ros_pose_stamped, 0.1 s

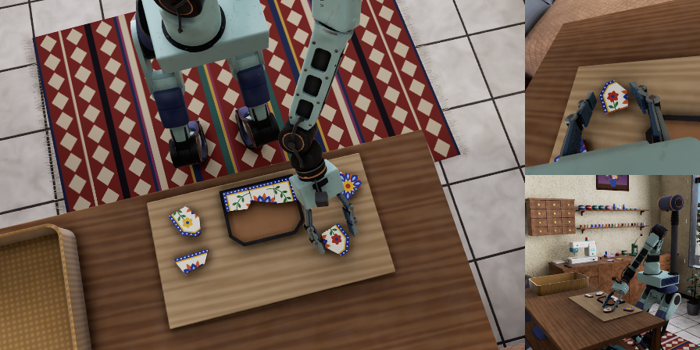R 588 184 43, 74 16 -66, 21 -98 0, 75. Camera 638 -12 1062, -23 7 -97, 27 96 1
pose: {position: {x: 0.5880, y: 0.1840, z: 0.0431}, orientation: {x: -0.906, y: -0.094, z: -0.411, w: 0.044}}
gripper: {position: 0.0749}

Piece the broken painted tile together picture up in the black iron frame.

pose: {position: {x: 0.5879, y: 0.1840, z: 0.0430}, orientation: {x: -0.906, y: -0.094, z: -0.411, w: 0.043}}
gripper: {position: 0.0452}
